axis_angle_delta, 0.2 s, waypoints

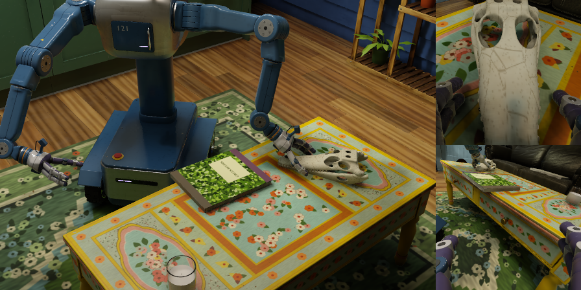R 621 -111 66, 2 96 -28, 96 5 26, 126, tips 0 -75 146, 12 74 147, -12 74 147. L 378 682 26, 12 78 -61, 99 -14 2, 115, tips 0 67 145, 12 -66 147, -12 -66 147. Camera 1998 588 1181, -82 -12 -56, -15 99 1

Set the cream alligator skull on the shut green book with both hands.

right position: 0.1 0.0 0.0; rotation: -0.53 0.75 0.39 0.4; gripper: 11.1; thumb: 0.0 1.2 0.0; index: 0.0 -1.2 0.0; middle: 0.0 -1.2 0.0
left position: 0.0 0.0 0.0; gripper: 9.4; thumb: 0.0 -1.2 0.0; index: 0.0 1.2 0.0; middle: 0.0 1.1 0.0
